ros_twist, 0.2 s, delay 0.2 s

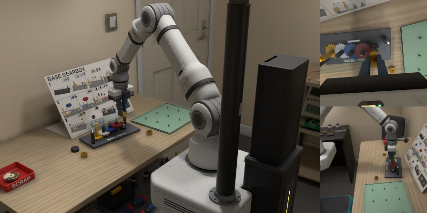R 623 -172 858, -1 -1 -100, -15 -99 1, 15. Base. Camera -466 941 1511, 57 -73 -37, -79 -61 0

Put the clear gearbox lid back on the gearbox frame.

twist: {linear: {x: 0.002, y: -0.001, z: -0.015}, angular: {x: 0.00, y: 0.00, z: 0.00}}
gripper: {position: 0.000}
cmd_vel: {linear: {x: 0.000, y: 0.000}, angular: {z: 0.00}}
